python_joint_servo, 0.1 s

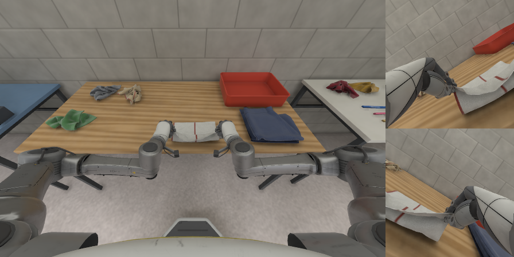R joints 43 55 -85 128 -27 -76 105, 565 -134 107, 55 12 -83, 83 4 55, 0, tips 18 44 134, 25 54 136, 6 51 135, -11 52 132. L joints 41 49 -83 127 -26 -80 101, 564 107 108, 55 -11 -83, -83 4 -55, 0, tips 18 -48 134, 27 -56 136, 5 -45 133, -11 -52 132. Torso joints 726. Base. Head 0 49. Camera 133 0 622, 66 0 -75, 0 -100 0
right.servo_j([0.743, 0.954, -1.481, 2.235, -0.471, -1.335, 1.831])
right.gripper.move(0.000)
right.move_thumb(0.018, 0.044, 0.134)
right.move_index(0.025, 0.054, 0.136)
right.move_middle(0.006, 0.051, 0.135)
right.move_ring(-0.011, 0.052, 0.132)
left.servo_j([0.723, 0.864, -1.442, 2.224, -0.460, -1.390, 1.760])
left.gripper.move(0.000)
left.move_thumb(0.018, -0.048, 0.134)
left.move_index(0.027, -0.056, 0.136)
left.move_middle(0.005, -0.045, 0.133)
left.move_ring(-0.011, -0.052, 0.132)
torso.move(0.726)
base.move(0.000, 0.000, 0.000)
head.move(0.001, 0.848)

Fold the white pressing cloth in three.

right.servo_j([0.818, 0.966, -1.444, 2.242, -0.248, -1.311, 1.772])
right.move_thumb(0.021, 0.077, 0.117)
right.move_index(0.020, 0.033, 0.125)
right.move_middle(0.005, 0.040, 0.129)
left.servo_j([0.792, 0.873, -1.394, 2.231, -0.229, -1.377, 1.701])
left.move_thumb(0.022, -0.081, 0.116)
left.move_index(0.019, -0.033, 0.126)
left.move_middle(0.005, -0.040, 0.129)
